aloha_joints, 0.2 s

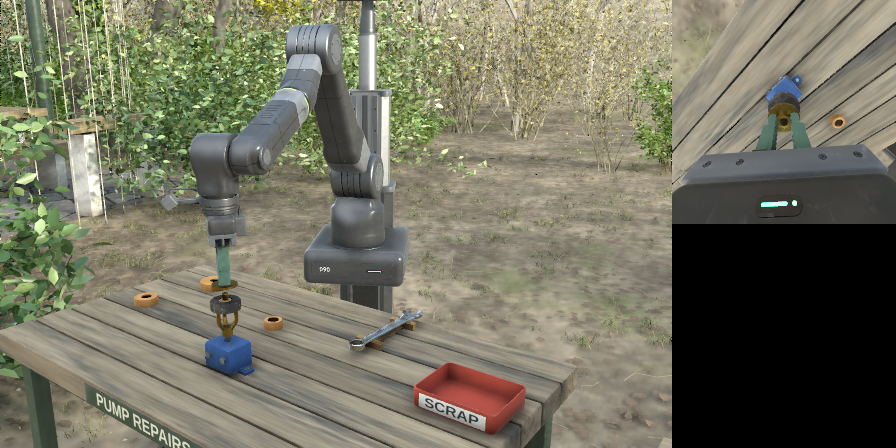R joints 10 49 62 0 69 -123, 652 -168 179, 0 0 -100, -92 -39 0, 18. Torso joints 481. Base. Camera 1723 226 570, -95 -16 -25, -17 99 -1
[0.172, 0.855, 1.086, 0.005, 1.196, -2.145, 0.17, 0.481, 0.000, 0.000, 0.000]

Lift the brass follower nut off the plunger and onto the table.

[0.193, 0.799, 1.133, 0.005, 1.208, -2.165, 0.00, 0.481, 0.000, 0.000, 0.000]
